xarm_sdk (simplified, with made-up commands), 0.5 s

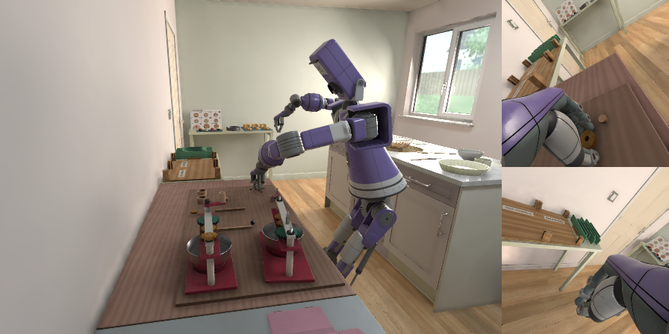R 373 -519 274, 0 0 -100, 86 -50 0, 0, tips 15 42 124, 23 51 126, 6 51 125, -10 41 60. L 475 -61 26, 0 0 -100, -50 86 0, 28, tips 15 -22 125, 24 -64 126, 6 -65 125, -10 -40 66. Base. Camera 390 1323 542, 9 -96 -28, -100 -9 0
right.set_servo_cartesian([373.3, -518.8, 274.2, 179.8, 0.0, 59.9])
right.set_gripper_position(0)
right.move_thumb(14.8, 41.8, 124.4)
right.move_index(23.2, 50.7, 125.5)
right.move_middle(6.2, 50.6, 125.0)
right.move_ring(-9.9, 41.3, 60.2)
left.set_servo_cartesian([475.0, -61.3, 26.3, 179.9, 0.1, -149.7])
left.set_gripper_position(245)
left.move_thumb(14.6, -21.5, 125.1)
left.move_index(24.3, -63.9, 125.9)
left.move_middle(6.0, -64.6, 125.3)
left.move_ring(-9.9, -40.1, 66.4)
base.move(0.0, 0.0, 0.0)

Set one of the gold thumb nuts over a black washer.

right.set_servo_cartesian([373.8, -519.0, 274.2, 179.8, 0.0, 59.9])
right.move_thumb(15.0, 46.1, 123.0)
right.move_index(22.7, 48.7, 124.9)
right.move_middle(6.3, 49.0, 124.8)
right.move_ring(-9.9, 41.4, 60.2)
left.set_servo_cartesian([475.1, -61.5, 24.1, 180.2, 0.2, -149.8])
left.set_gripper_position(49)
left.move_thumb(15.3, -29.6, 124.7)
left.move_index(23.8, -56.9, 125.4)
left.move_middle(6.0, -59.2, 125.6)
left.move_ring(-9.9, -40.1, 66.6)
